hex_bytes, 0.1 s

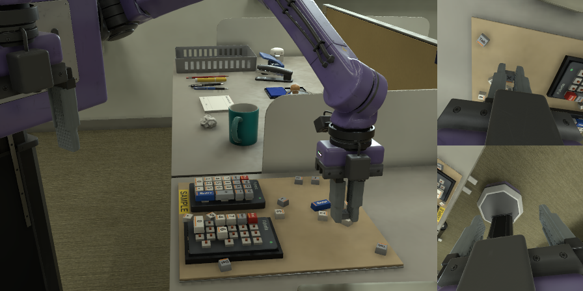R -205 196 421, 0 100 0, -57 0 -82, 94. L 209 400 624, 1 100 -8, -100 1 -9, 17. Base. Camera 466, 0 40 91, 100 1 0

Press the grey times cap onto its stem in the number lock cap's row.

80080080080080080000079A8DF7FB82F7F45B9D75800800800
